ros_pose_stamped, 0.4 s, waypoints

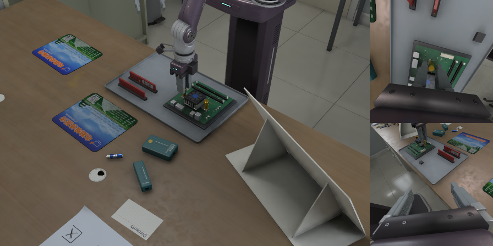R 275 -222 157, 40 70 -59, 88 -48 2, 94. L 468 167 78, 0 0 -100, -99 -17 0, 23. Base. Camera 1269 980 1002, -51 -51 -69, -71 70 0
right_pose: {position: {x: 0.2746, y: -0.2217, z: 0.1567}, orientation: {x: -0.764, y: -0.458, z: -0.395, w: 0.224}}
right_gripper: {position: 0.0940}
left_pose: {position: {x: 0.4683, y: 0.1665, z: 0.0783}, orientation: {x: 0.764, y: -0.645, z: 0.000, w: 0.002}}
left_gripper: {position: 0.0232}
base: {forward: 0.0000, left: 0.0000, turn_left: 0.000}

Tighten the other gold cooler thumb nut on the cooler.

right_pose: {position: {x: 0.2740, y: -0.2214, z: 0.1567}, orientation: {x: -0.764, y: -0.458, z: -0.395, w: 0.223}}
left_pose: {position: {x: 0.4685, y: 0.1658, z: 0.0791}, orientation: {x: 0.974, y: -0.227, z: 0.000, w: 0.002}}
base: {forward: 0.0008, left: 0.0006, turn_left: -0.001}
